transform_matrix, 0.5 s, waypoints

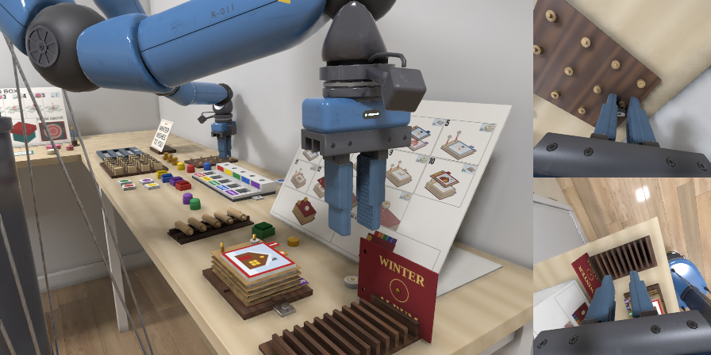R 652 -286 170, 2 -1 -100, -85 -52 -1, 24. L 220 712 21, 0 0 -100, 31 95 0, 18. Base. Camera 632 -674 317, -18 95 -26, 98 18 -2
right matrix: 0.518 -0.855 0.023 0.652 -0.855 -0.519 -0.010 -0.286 0.020 -0.014 -1.000 0.170; gripper: 0.024
left matrix: -0.949 0.315 0.002 0.220 0.315 0.949 0.001 0.712 -0.002 0.002 -1.000 0.021; gripper: 0.018
base: 0.000 0.000 0.000

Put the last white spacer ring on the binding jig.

left matrix: -0.948 0.317 0.000 0.224 0.317 0.948 0.000 0.710 0.000 0.000 -1.000 0.021; gripper: 0.012
